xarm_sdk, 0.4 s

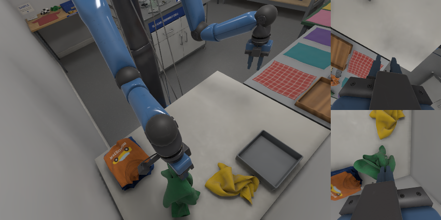R 650 -313 261, 22 0 -98, 98 0 22, 4. L 500 282 255, 8 0 -100, -94 -34 -8, 30. Base. Camera 790 -385 796, -56 28 -78, 61 78 -16
right.set_servo_cartesian([650.3, -313.5, 261.1, 167.4, -0.1, 90.1])
right.set_gripper_position(37)
left.set_servo_cartesian([499.6, 281.9, 254.7, -175.5, -1.4, -70.1])
left.set_gripper_position(268)
base.move(0.0, 0.0, 0.0)

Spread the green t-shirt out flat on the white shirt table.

right.set_servo_cartesian([640.8, -300.9, 327.1, 159.2, 0.2, 90.1])
right.set_gripper_position(57)
left.set_servo_cartesian([499.5, 281.9, 254.8, -175.5, -1.5, -70.1])
base.move(0.0, -0.1, 0.0)
